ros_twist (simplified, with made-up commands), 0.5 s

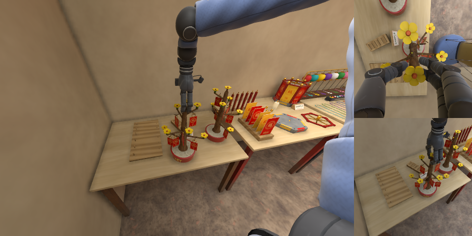R 659 -174 392, 0 0 -100, -99 10 0, 24, tips 0 -24 176, 15 23 177, -15 22 177. Base. Head -12 37. Camera 140 -23 727, 78 -17 -60, -21 -98 0

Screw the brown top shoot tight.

twist: {linear: {x: 0.000, y: 0.001, z: 0.006}, angular: {x: 0.00, y: 0.00, z: 1.26}}
gripper: {position: 0.028}
thumb: {thumb_x: 0.000, thumb_y: -0.003, thumb_z: 0.001}
index: {index_x: 0.000, index_y: 0.000, index_z: 0.000}
middle: {middle_x: 0.000, middle_y: 0.004, middle_z: 0.002}
cmd_vel: {linear: {x: 0.000, y: 0.000}, angular: {z: 0.000}}
head: {pan: 0.00, tilt: 0.00}
